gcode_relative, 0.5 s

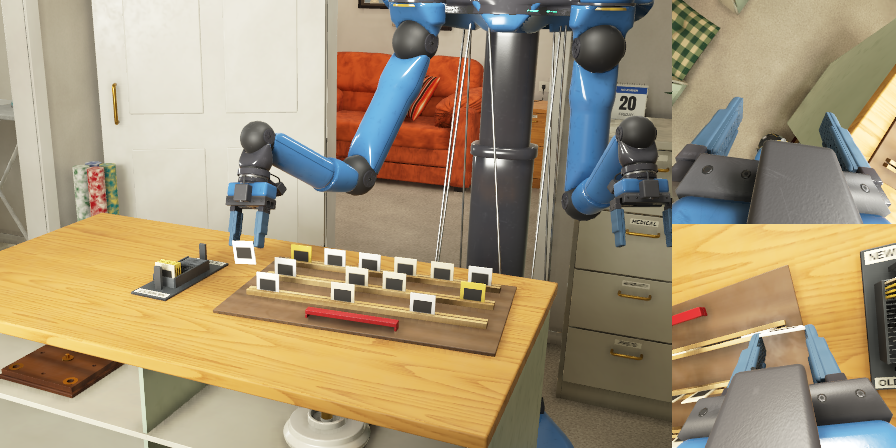R 601 -444 114, 44 6 -90, -10 -99 -11, 49. L 411 343 147, 45 17 -88, 36 -93 0, 94. Base. Camera 1997 205 629, -91 -30 -30, -31 95 1

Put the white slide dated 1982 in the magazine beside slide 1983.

T1 G91 G1 X-2.6 Y-119.4 Z-0.7 A1.0 B-0.2 C-0.8 S44.3
